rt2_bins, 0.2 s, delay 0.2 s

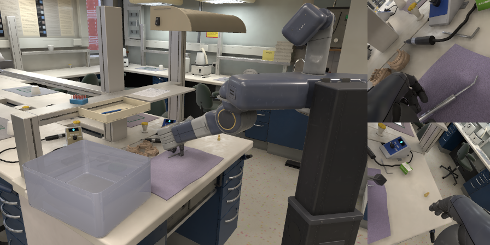R 540 40 251, 0 0 -100, 100 0 0, 96, tips 15 -12 123, 21 106 124, 4 106 125, -13 107 122, -28 104 102. L 651 304 7, 0 0 -100, -82 -57 0, 16, tips 17 -25 106, 17 -69 108, 6 -44 75, -9 -40 66, -21 -39 59. Camera -704 531 650, 93 -18 -31, -18 -98 3

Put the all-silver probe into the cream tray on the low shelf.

0 128 128 128 128 128 128 0 128 128 128 128 128 128 128 128 128 128 128 128 128 128 128 128 128 127 128 128 128 212 128 128 128 128 128 128 128 128 128 128 128 128 128 128 128
